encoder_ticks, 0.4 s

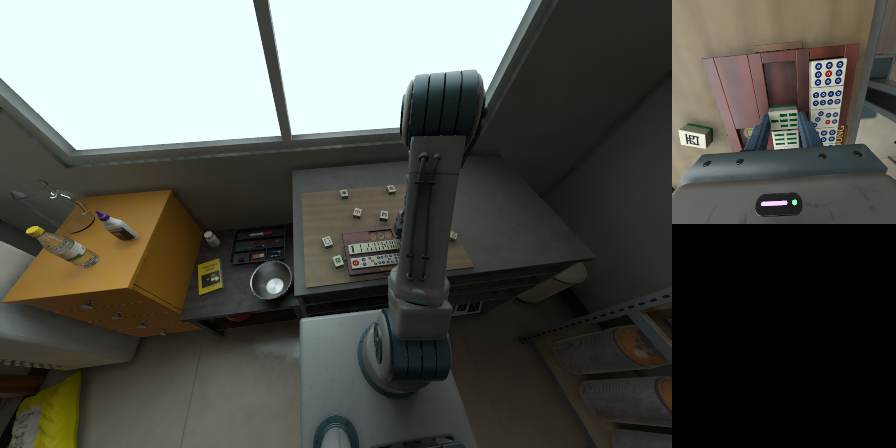R joints 6 34 -19 129 30 22 39, 415 -146 40, 0 1 -100, -100 -2 0, 39. Torso joints 530. Base. Camera -2 142 734, 61 -7 -79, -11 -99 0
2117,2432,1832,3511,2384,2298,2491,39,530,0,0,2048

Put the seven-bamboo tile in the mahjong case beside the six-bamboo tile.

2125,2433,1840,3512,2389,2295,2485,54,530,0,0,2048
